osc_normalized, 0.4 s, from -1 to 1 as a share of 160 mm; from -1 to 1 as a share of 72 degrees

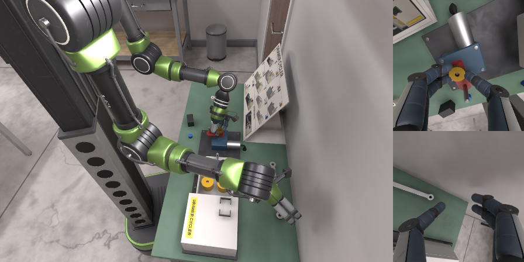R 482 -455 195, 54 -32 -78, 12 -88 45, 48, tips 0 -33 145, 12 32 147, -12 32 147. L 389 -18 80, 1 0 -100, -72 -69 -1, 20, tips 0 18 145, 12 -19 146, -12 -18 146. Base. Camera 224 -687 901, 6 64 -76, 98 -18 -8

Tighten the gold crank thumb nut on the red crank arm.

[0.000, 0.000, 0.000, 0.000, 0.000, 0.000, 0.23, 0.000, 0.000, 0.000, 0.000, 0.000, 0.000, 0.000, 0.000, 0.000, -0.005, 0.001, 0.001, 0.000, -0.002, -0.165, 0.92, 0.000, 0.006, -0.004, 0.000, 0.000, 0.000, 0.000, 0.006, -0.006, 0.000, 0.000, 0.000]
